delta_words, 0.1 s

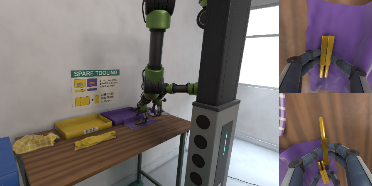R 154 442 1273, 0 100 1, 55 0 -83, 7, tips 0 -13 144, 12 11 146, -12 11 146. L 33 481 1213, 1 100 0, -67 1 74, 22, tips 0 20 145, 12 -18 146, -12 -19 146. Base. Camera 1344, 1 21 98, 100 -4 0

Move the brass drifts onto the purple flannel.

R up 1 close 7t500521490i500479489m500481490 L left 2 down 5 away 1 tipaway 0 close 15t500485494i500513495m500512496 B500500500
